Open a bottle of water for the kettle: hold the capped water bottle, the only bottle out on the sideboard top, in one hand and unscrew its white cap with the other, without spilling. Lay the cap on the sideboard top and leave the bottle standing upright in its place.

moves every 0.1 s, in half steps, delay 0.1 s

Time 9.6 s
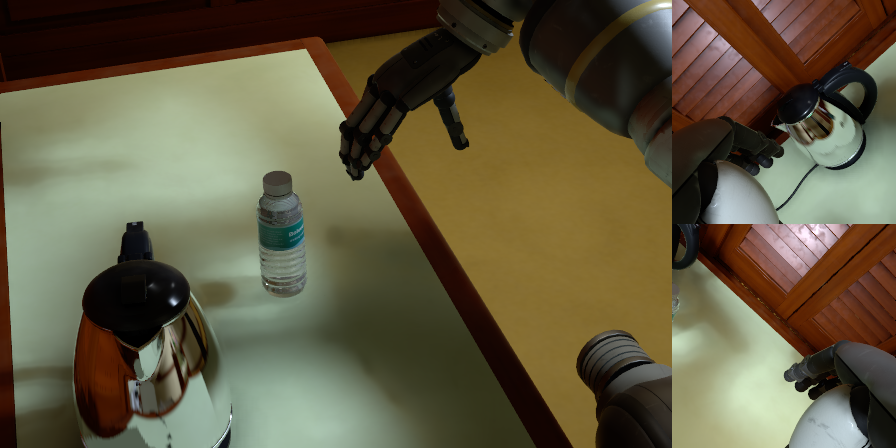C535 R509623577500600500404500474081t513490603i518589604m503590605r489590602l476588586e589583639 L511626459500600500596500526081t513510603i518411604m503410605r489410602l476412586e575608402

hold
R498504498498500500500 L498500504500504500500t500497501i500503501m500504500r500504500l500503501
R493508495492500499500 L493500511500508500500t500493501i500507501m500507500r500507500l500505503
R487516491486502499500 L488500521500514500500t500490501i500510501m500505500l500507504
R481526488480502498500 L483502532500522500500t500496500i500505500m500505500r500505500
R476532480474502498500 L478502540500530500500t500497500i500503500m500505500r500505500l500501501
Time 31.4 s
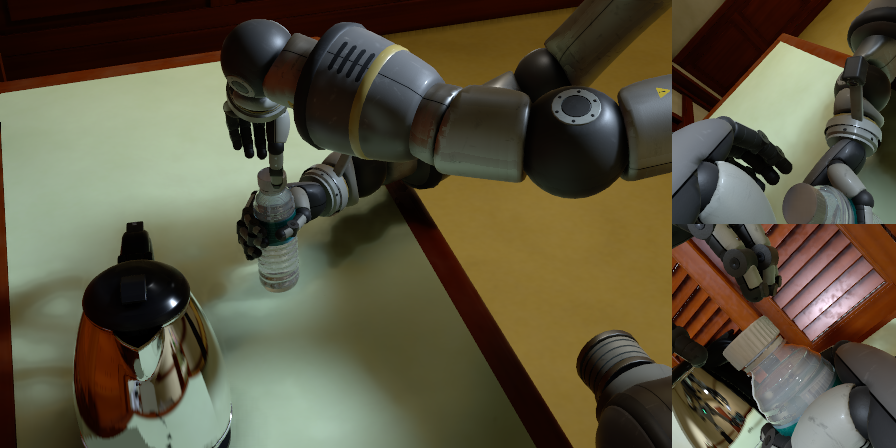C535 R476682507499501400401489501007t515532600i518553602m504549601r490557602l477564592e566680591 L477663515500600500516500401049t513492604i518430605m503430605r489430602l477428592e546623455

Rt499525487i499485495l500498500 L498506500t500494500i500505500m500505500r500505500l500505500
Rt500526487l500497500 L498512500i500505500e500496498
L498518502t500495500i500505500m500505500r500505500l500504500
Rt500526486l500497500 L496516500t500496500i500505500m500505500r500506500l500505500
L498516502500500500500t500496500i500505500m500505500r500506500
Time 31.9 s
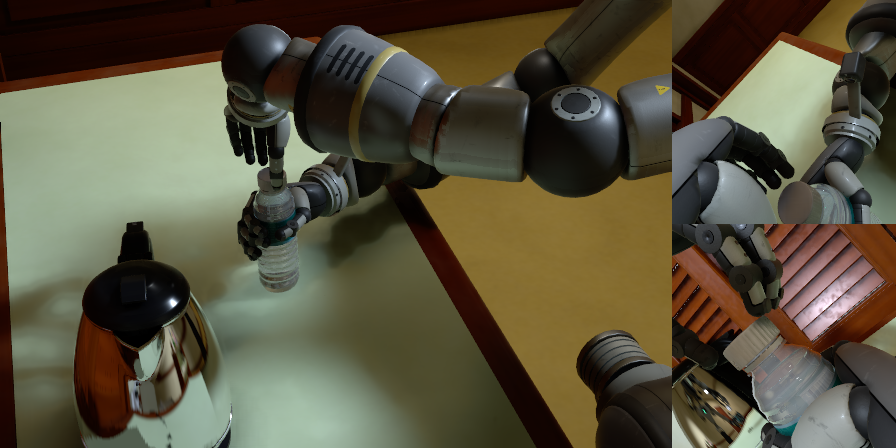C535 R476682507499501400401489501005t515532600i518552601m504548601r490557602l477560592e566680590 L477665515500600500516500401037t513486604i518436605m504436605r489436603l477434592e546623455

Rl500497500 L498510500i500505500m500505500r500506500l500504500
L498508500t499497500i500505500m500505500r500506500l500505500
Lt499497500i499500500m500499500r500506500l500505500
Rt499526486l501501500 Lt500496500i500499500r500506500l500505500
Lt501492499i500506499m500503500r500502500l500504500
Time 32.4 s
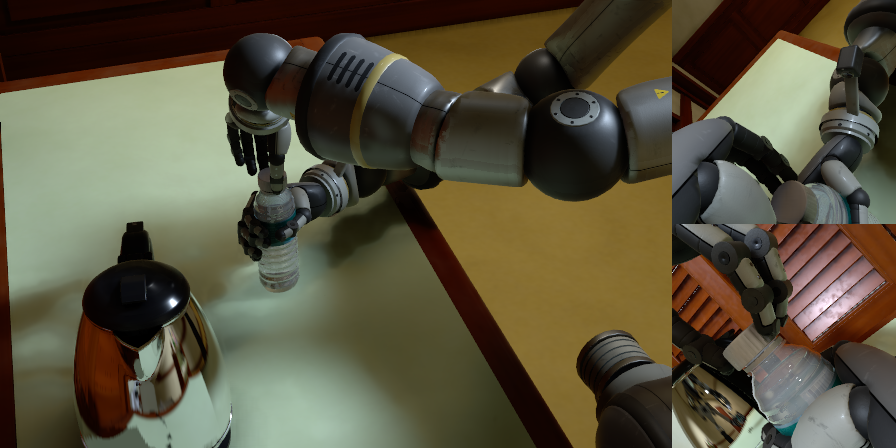C535 R476682506499501400401489501005t515532600i518552601m504548601r490557602l477558592e566680590 L477667515500600500516500401029t513482604i518441605m503440605r489445603l477441592e546624456

Lt503472490i500519495m500511497
Rt499526487l501498499 L496502500500498500500t506458477i499528489m500516495
L496502500500484500500t504465484i499522492m501512496
L498502500500468500500t504465483i499524491m501514495r500502500l500502500
L498502500500462500500t505461479i498526489m501515494
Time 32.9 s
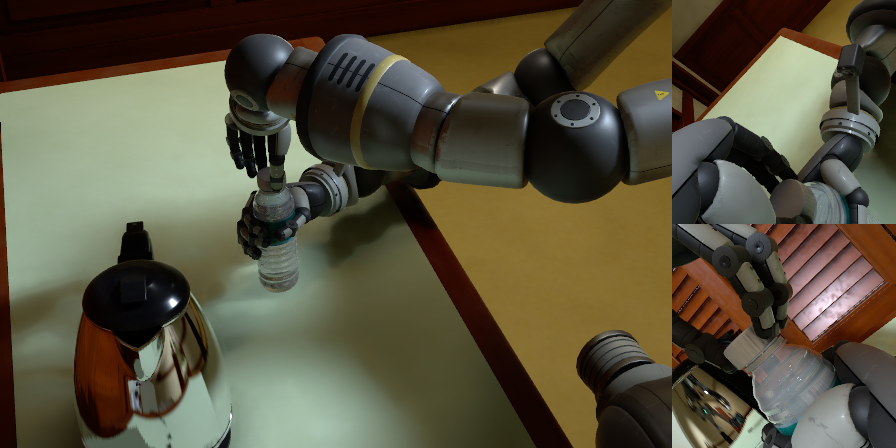C535 R476682507499501400401489501005t515532600i518552601m504548601r490557602l478557591e566680590 L477667515500600500521500402024t513477604i518442605m503441605r489447603l477445592e546625454

L496502500500460500500t507459477i496526489m501517494l500502500
L496502500500460500500t509458475e505486471
Rt499526487i499487497l499500500 L496502500500460500500t513456471i492523489m500520492
L494502499500458500500t516455469i494524488m500522491r500501499
L492502497500458500500t517455469r501507497
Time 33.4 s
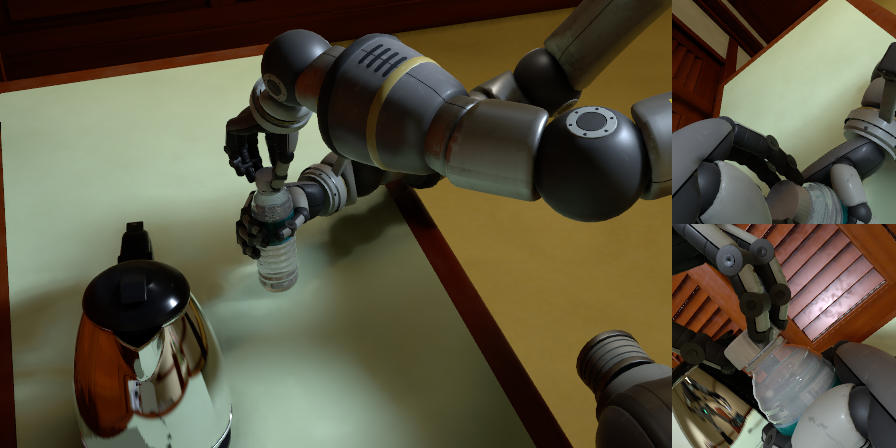C535 R476682507499501400401490501005t515532600i518552601m504548601r490557602l478557591e565680590 L477667516500600500553500415020t505476603i521448604m504438606r489447603l477447592e548623446

Ri500485495l500501501 L491502495498458500500r502511496
L491502495498460500500t519455469i497523489r502512495
L491500495498474500500
Rt498526487i499487497l500499500 L491500493498488500500t522454468i497521490
hold
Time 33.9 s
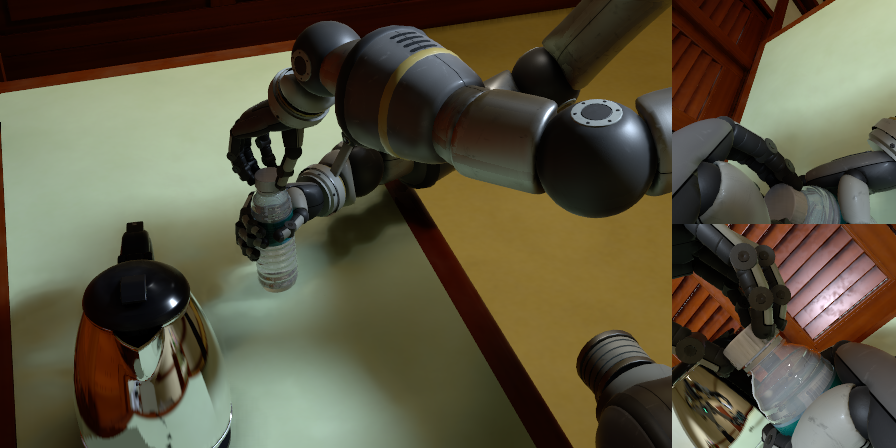C535 R476682506501501400401490499005t515532600i519552601m504548601r490557602l477558592e565680590 L477667516500600500577500436019t502476603i520450604m505439606r488446603l477447592e548620444

Lt523454467m499522491
L491502493498494500500
L491502491498482500500
Rt504529482i498485495 L489502489498470500500t515456468
L493500491498464498500t497475481i499521489m500515495r501505499l500503500
